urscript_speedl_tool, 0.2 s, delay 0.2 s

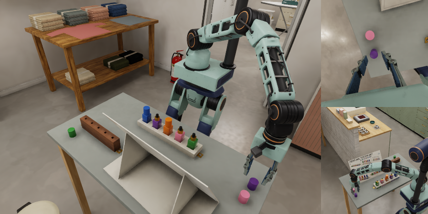R 359 623 468, 0 100 0, -77 0 64, 53. Base. Camera 701, 1 58 81, 100 -2 0

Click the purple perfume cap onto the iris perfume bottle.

speedl(in_tool([0.000, -0.004, 0.020, 0.00, 0.00, 0.00]), a=5)
rq_move(158)
set_base([0.000, 0.000, 0.00])
